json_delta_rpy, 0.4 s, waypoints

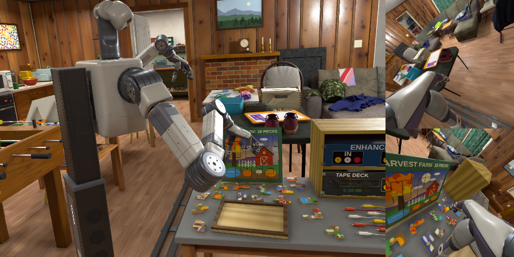R 445 -271 183, 4 -1 -100, 92 -40 4, 96, tips 15 -12 123, 24 105 124, 6 106 125, -10 40 66, -21 39 60. L 551 296 446, 0 0 -100, -100 0 0, 96, tips 15 12 123, 21 -106 124, 4 -106 125, -13 -107 122, -28 -104 102. Base. Camera -388 -1172 611, 54 80 -25, 82 -57 -6

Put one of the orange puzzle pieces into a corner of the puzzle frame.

{"right": {"position": {"x": -8.8, "y": -0.3, "z": -5.5}, "rotation": {"roll": 0.8, "pitch": 2.3, "yaw": -2.1}, "thumb": {"thumb_x": -0.2, "thumb_y": 0.3, "thumb_z": 0.1}, "index": {"index_x": -0.4, "index_y": 0.1, "index_z": -0.1}, "ring": {"ring_x": -0.1, "ring_y": 0.2, "ring_z": 0.7}, "little": {"little_x": 0.4, "little_y": 0.2, "little_z": 0.3}}, "left": {"position": {"x": 0.1, "y": 0.0, "z": 0.0}}, "base": {"forward": -0.1, "left": 0.0, "turn_left": 0.0}}
